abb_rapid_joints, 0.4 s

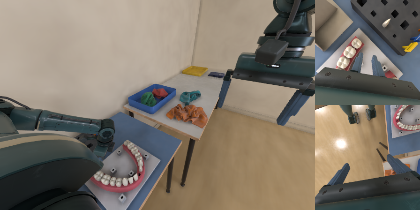R joints 125 11 -94 80 -56 98 -109, 417 6 493, 0 0 -100, 0 100 0, 110. L joints 60 95 -95 120 65 -77 -24, 235 488 119, -19 27 -94, 83 56 -1, 27. Torso joints 436. Base. Camera 103 52 646, 70 49 -52, 58 -82 0
T_ROB_R: MoveAbsJ [125.3,10.8,-94.3,80.1,-56.1,98.2,-109.5], vmax, fine, tool0;
T_ROB_R: g_MoveTo 110.0;
T_ROB_L: MoveAbsJ [60.2,95.1,-94.6,120.0,65.0,-77.1,-23.7], vmax, fine, tool0;
T_ROB_L: g_MoveTo 26.6;
Set_torso [435.7];
Set_base [0.0,0.0,0.0];

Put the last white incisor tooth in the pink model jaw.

T_ROB_R: MoveAbsJ [125.3,10.7,-94.3,80.0,-56.1,98.2,-109.5], vmax, fine, tool0;
T_ROB_L: MoveAbsJ [62.7,105.4,-99.4,113.9,67.4,-62.4,-54.6], vmax, fine, tool0;
Set_base [0.1,-0.1,0.0];
